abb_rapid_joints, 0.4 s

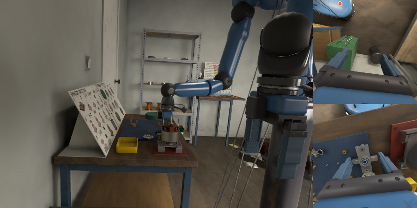R joints -14 6 80 0 -86 15, 455 -120 37, 0 0 -100, 1 100 0, 78. L joints 48 9 106 0 -115 -48, 346 510 201, 0 0 -100, 0 100 0, 94. Torso joints 833. Base. Camera 589 849 350, -8 -98 -16, -100 7 6
T_ROB_R: MoveAbsJ [-14.2,5.8,80.0,0.0,-86.0,15.0], vmax, fine, tool0;
T_ROB_R: g_MoveTo 77.9;
T_ROB_L: MoveAbsJ [48.0,8.9,105.9,0.0,-114.8,-48.0], vmax, fine, tool0;
T_ROB_L: g_MoveTo 94.0;
Set_torso [833.3];
Set_base [0.0,0.0,0.0];

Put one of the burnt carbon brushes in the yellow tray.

T_ROB_R: MoveAbsJ [-14.2,5.8,80.5,0.0,-86.5,15.0], vmax, fine, tool0;
T_ROB_R: g_MoveTo 86.0;
Set_base [0.0,-0.1,0.0];
